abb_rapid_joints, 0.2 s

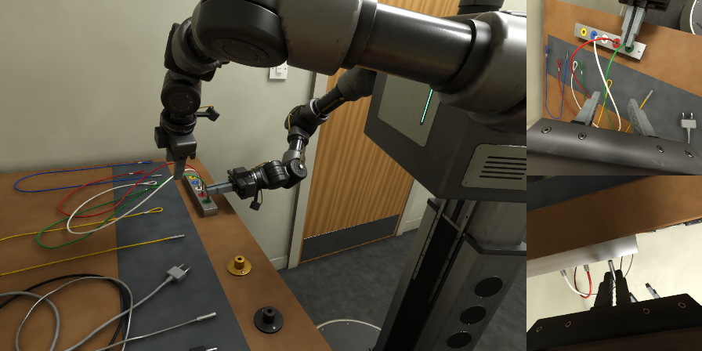R joints 36 42 -99 106 56 -19 40, 540 -163 861, 91 42 -8, -42 91 1, 7. L joints 101 0 -112 76 -48 8 -158, 612 -72 972, 20 -35 -91, -46 79 -40, 50. Torso joints 749. Base. Camera 440 576 1268, -6 -90 -43, -100 3 8
T_ROB_R: MoveAbsJ [36.0,41.8,-98.5,106.5,55.9,-19.4,39.7], vmax, fine, tool0;
T_ROB_R: g_MoveTo 6.7;
T_ROB_L: MoveAbsJ [100.9,-0.4,-111.8,75.7,-48.3,7.8,-158.3], vmax, fine, tool0;
T_ROB_L: g_MoveTo 49.6;
Set_torso [749.1];
Set_base [0.0,0.0,0.0];

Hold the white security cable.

T_ROB_R: MoveAbsJ [34.1,39.8,-98.0,102.0,59.2,-13.4,39.5], vmax, fine, tool0;
T_ROB_R: g_MoveTo 0.0;
T_ROB_L: MoveAbsJ [100.1,-2.1,-112.1,71.7,-47.3,9.1,-159.7], vmax, fine, tool0;
